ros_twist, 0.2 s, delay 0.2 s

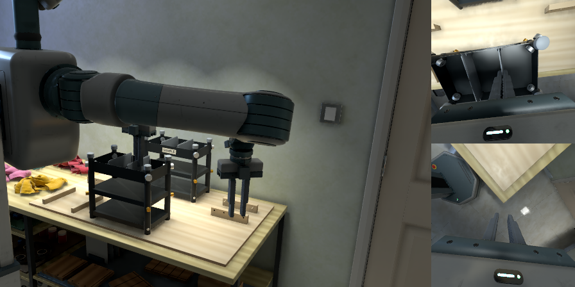R 463 -418 1015, 0 0 -100, 82 -57 0, 25. L 486 91 1041, 0 1 -100, 28 -96 0, 2. Base. Camera -390 -1040 1511, 74 62 -26, 66 -75 5

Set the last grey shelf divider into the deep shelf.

right_twist: {linear: {x: 0.000, y: 0.000, z: 0.000}, angular: {x: 0.00, y: 0.00, z: 0.00}}
right_gripper: {position: 0.025}
left_twist: {linear: {x: 0.000, y: 0.000, z: 0.000}, angular: {x: 0.00, y: 0.02, z: 0.00}}
left_gripper: {position: 0.020}
cmd_vel: {linear: {x: 0.000, y: 0.000}, angular: {z: 0.00}}
